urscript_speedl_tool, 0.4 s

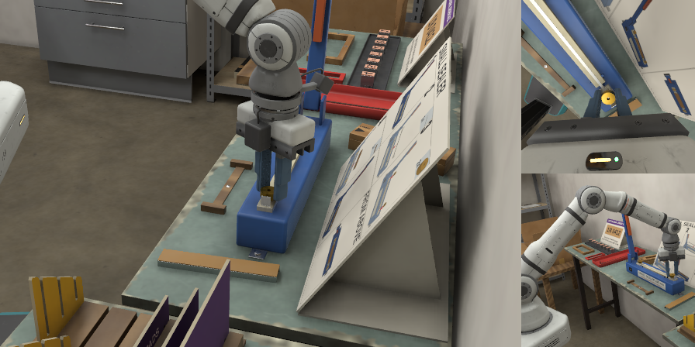R 36 506 900, 0 100 1, 70 1 -71, 25. Base. Camera 592, 2 47 88, 100 -4 0

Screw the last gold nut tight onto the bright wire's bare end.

speedl(in_tool([-0.001, -0.005, -0.001, -0.01, -0.02, -1.03]), a=5)
rq_move(163)
set_base([0.000, 0.000, 0.000])
